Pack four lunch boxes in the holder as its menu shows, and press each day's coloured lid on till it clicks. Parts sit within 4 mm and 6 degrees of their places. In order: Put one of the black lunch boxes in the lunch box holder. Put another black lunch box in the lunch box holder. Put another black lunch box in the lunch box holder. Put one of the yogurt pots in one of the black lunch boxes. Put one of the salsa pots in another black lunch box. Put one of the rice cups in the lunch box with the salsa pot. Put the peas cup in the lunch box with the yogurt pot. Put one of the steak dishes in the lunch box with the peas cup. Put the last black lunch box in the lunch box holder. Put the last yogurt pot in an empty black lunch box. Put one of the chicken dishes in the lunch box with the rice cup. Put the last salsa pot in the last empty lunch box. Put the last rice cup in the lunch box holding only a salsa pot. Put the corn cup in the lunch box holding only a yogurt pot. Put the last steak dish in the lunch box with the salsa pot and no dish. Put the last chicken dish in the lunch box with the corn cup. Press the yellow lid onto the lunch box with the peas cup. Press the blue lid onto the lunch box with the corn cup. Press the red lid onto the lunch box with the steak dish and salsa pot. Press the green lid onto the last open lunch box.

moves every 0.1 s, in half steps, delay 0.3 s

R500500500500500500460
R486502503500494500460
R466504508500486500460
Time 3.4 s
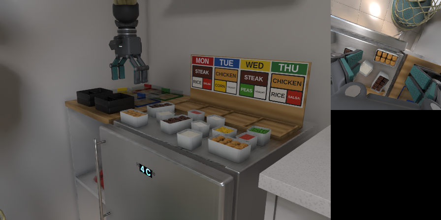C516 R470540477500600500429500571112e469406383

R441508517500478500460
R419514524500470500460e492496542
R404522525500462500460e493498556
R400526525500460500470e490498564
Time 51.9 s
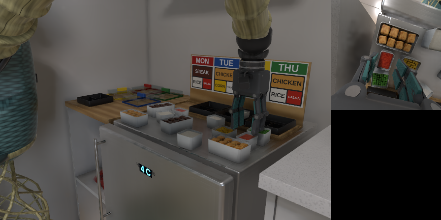C516 R557561423500600500432500573050e503454328

R498530500
R498520500
hold
R498500502
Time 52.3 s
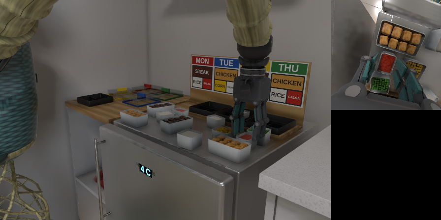C516 R558566423500600500432500573050e504456329

hold
hold
R500500500500500500488
hold
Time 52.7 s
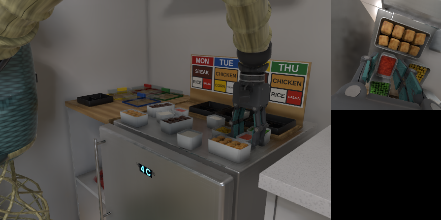C516 R557569423500600500432500573050e505457329

hold
hold
hold
hold
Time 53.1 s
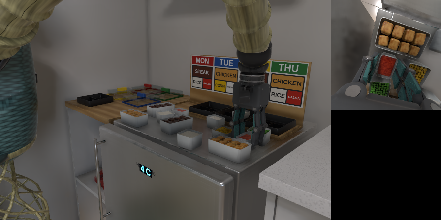C516 R557569423500600500432500573040e505457329

R498482502
R500462502
R500440502e485486487
R502428504e485484489
R517432519e495476510
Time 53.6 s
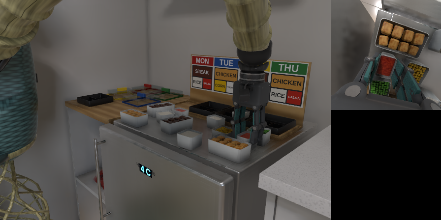C516 R558567423500600500432500573040e504456329

R536448534e510472539
R553474551e527476564
R563492560e536486578
R569504564e539492586
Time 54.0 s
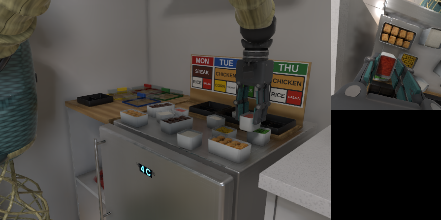C516 R560553425500600500432500573040e502452328

R567510562500502498500e539502584
R563510560
R557512555
R546516543
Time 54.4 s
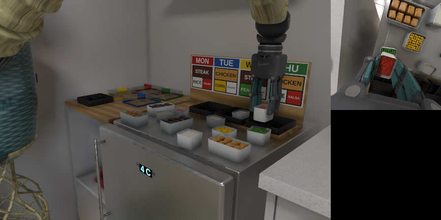C516 R574552438499600500432500573040e509449344

R534520530
R519518517
R510514509
R504506504
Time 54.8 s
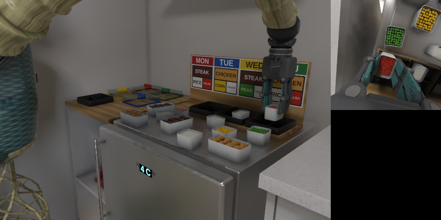C516 R585555448500600499432500573040e516450360

R500502502
hold
hold
hold
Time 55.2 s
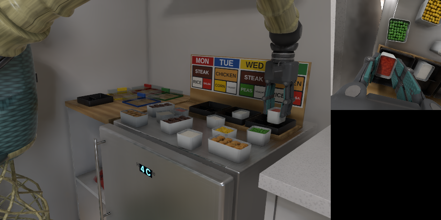C516 R588558450500600500432500573040e518452364

R500504500e502510494
R500510502e504512498
R500518500
R500522502
R498522502
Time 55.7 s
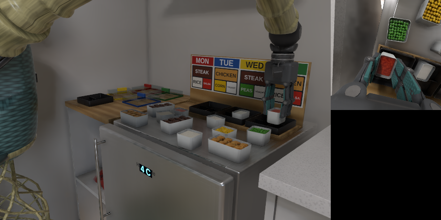C516 R588559450500600500432500573040e518453364

R498520502
R498520500
R498516500
R500508500
